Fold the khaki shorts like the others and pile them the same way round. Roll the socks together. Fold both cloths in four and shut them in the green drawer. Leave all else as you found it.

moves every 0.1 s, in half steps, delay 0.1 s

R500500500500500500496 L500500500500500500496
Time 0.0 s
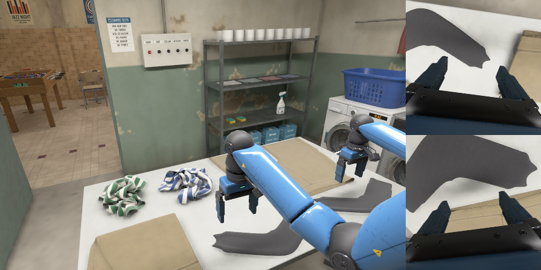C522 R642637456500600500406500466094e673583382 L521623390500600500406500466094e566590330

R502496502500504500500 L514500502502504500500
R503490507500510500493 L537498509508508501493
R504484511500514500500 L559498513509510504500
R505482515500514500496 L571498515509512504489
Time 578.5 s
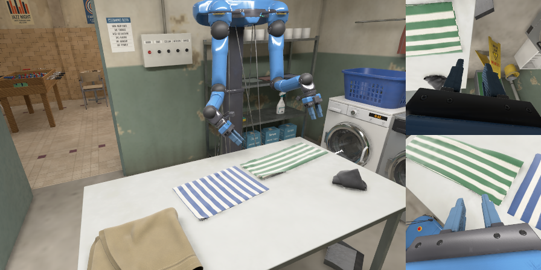C522 R545633539570566473467497406033e520582632 L661615579528590467592484535038e626582674

hold
hold
hold
hold
R501496506491490505500 L506494499499492506500
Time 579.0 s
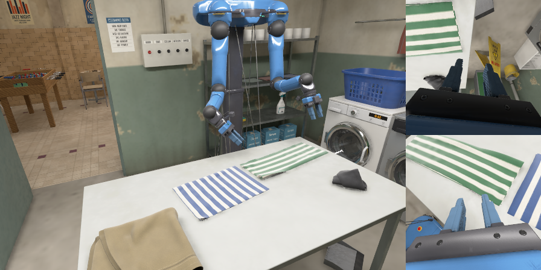C522 R545633539570566473466497406033e520582632 L661615579528590467592484535041e626582674

R500494512482482509500 L513486496498482512500
R502494513478478508500 L515484495498478514503
R502494513478478508503 L515486497499478516504
R502492513478478510500 L513486496499480516500
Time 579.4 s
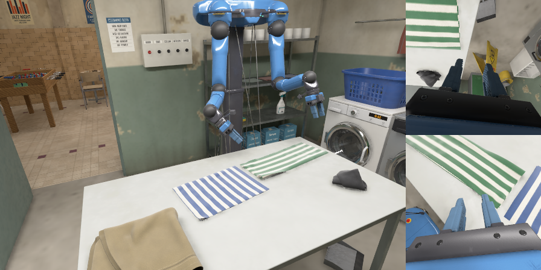C522 R545632541570566474480483404033e520583634 L663613579525592469588492547041e627581671

R502492513478478510500 L513486494498480514506
R502494513478478510500 L515486495498478514500
R502494513478478510500 L515484495498478514500
R504494513478478508500 L513486496498478514500
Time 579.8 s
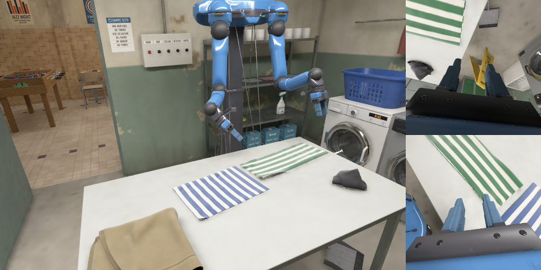C522 R546630544569567474499465406036e521583637 L667610577519594471579503561047e630580667

R504494513478478508503 L513486494498478514503
R502494513478478510500 L515486495500480514500
R502494513478476510500 L515486495500482514500
R501494514478476508500 L515486495500482514500
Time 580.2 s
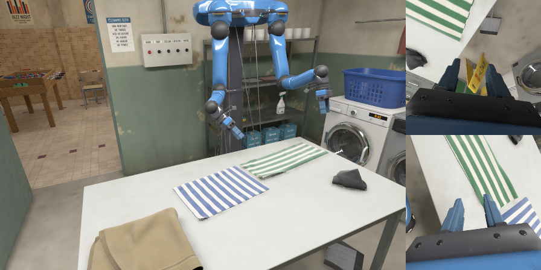C522 R546629547568568474518450415039e522583640 L670607576513595473568512573050e633578662

R501492514478478508500 L518484493500480512503
R501492514478478510500 L517484495500482512500
R503494517480478511503 L518482493500482512500
R503494517480478509500 L516484493502482513500
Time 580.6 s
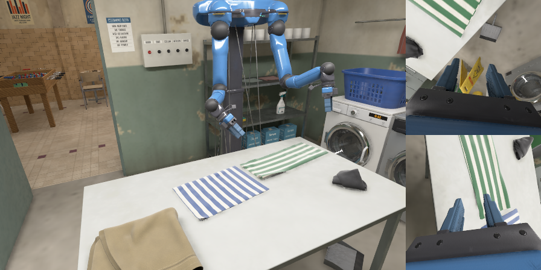C522 R547627550568569474536439430039e522584643 L674603575507596474555518582053e637576658

R501492514478478508504 L518484493500482512504
R502494513478478510500 L517486495500482512500
R502494513478476510500 L515486495500480512500
R502494513478476510500 L513488494500480512500
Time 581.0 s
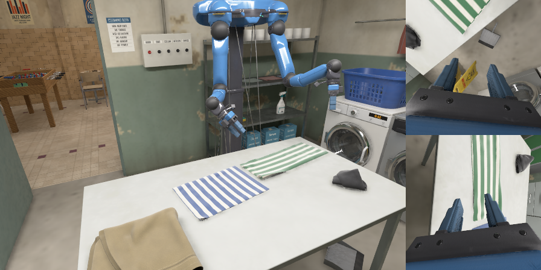C522 R547626553567570475552432448043e523584646 L677600573502597475541522589057e641573654

R502494511480478509500 L511490496500482512503
R503496509480478509503 L507492497500482514500
R501498506480478509500 L507492497500484512500
R499498504487488506500 L504494499501490506500
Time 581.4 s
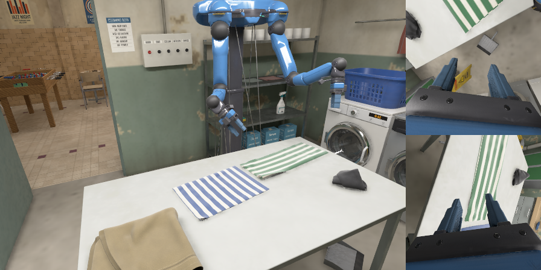C522 R548625555566571475564429470046e523584648 L679598572495597475525526593060e645571652

hold
R500500500500500500500
hold
hold
B502498495
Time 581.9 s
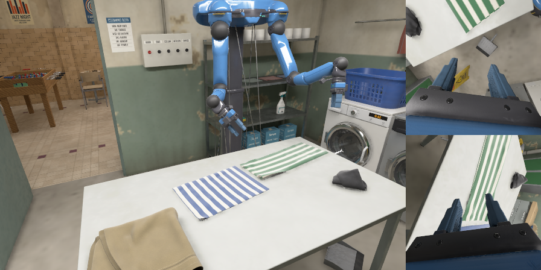C522 R548625555566571475566429475046e523584649 L680597572495597475522526594060e646570651

L500500500 B507496487
B512493479
B516489470
B519486462
